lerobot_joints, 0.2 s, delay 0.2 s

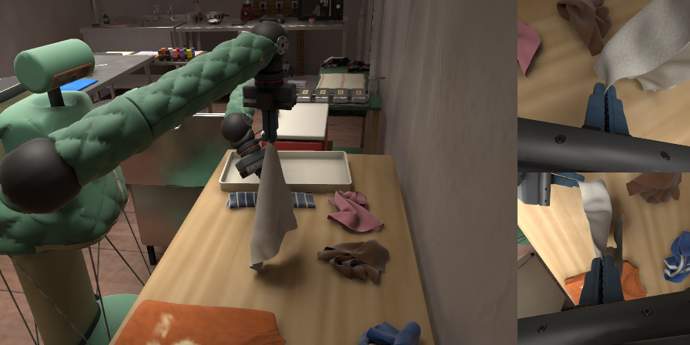R joints 127 48 -101 98 116 -103 -24, 728 -266 377, 0 0 -100, 97 -25 0, 2. L joints 106 25 -97 116 -114 60 56, 723 -147 163, 52 -41 -74, -69 -72 -8, 2. Torso joints 507. Base. Camera 799 -1164 746, -10 88 -46, 99 9 -4
{"right_j1.pos": 126.6, "right_j2.pos": 47.9, "right_j3.pos": -100.5, "right_j4.pos": 98.4, "right_j5.pos": 116.0, "right_j6.pos": -103.0, "right_j7.pos": -24.3, "right_grip.pos": 2, "left_j1.pos": 106.0, "left_j2.pos": 25.0, "left_j3.pos": -97.2, "left_j4.pos": 115.6, "left_j5.pos": -114.4, "left_j6.pos": 59.6, "left_j7.pos": 56.1, "left_grip.pos": 2, "t1.pos": 507.0, "forward.pos": 0.0, "left.pos": 0.0, "turn_left.pos": 0.0}

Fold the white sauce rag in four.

{"right_j1.pos": 126.5, "right_j2.pos": 49.5, "right_j3.pos": -100.9, "right_j4.pos": 100.6, "right_j5.pos": 115.8, "right_j6.pos": -102.3, "right_j7.pos": -20.5, "right_grip.pos": 0, "left_j1.pos": 109.4, "left_j2.pos": 27.1, "left_j3.pos": -96.2, "left_j4.pos": 112.4, "left_j5.pos": -93.7, "left_j6.pos": 63.0, "left_j7.pos": 32.8, "left_grip.pos": 5, "t1.pos": 507.0, "forward.pos": 0.0, "left.pos": 0.0, "turn_left.pos": 0.0}
